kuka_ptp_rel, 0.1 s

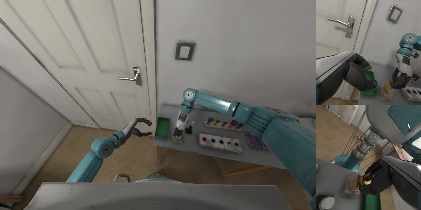R joints 62 26 -82 74 100 -85 -106, 387 -122 108, 0 -1 -100, -86 51 -1, 36, tips 15 21 125, 21 72 126, 4 73 126. L joints -12 19 -18 120 44 -35 38, 367 50 172, 8 -88 -47, -100 -9 0, 38, tips 15 -21 124, 21 -73 125, 4 -74 125. Torso joints 386. Base. Camera 119 1 677, 63 1 -78, 1 -100 0

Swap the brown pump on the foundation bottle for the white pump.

R: PTP_REL {A1 -1.95, A2 3.47, A3 1.46, A4 4.36, A5 -1.46, A6 6.29, A7 9.83}
R: GRIP(36.5)
L: GRIP(38.0)
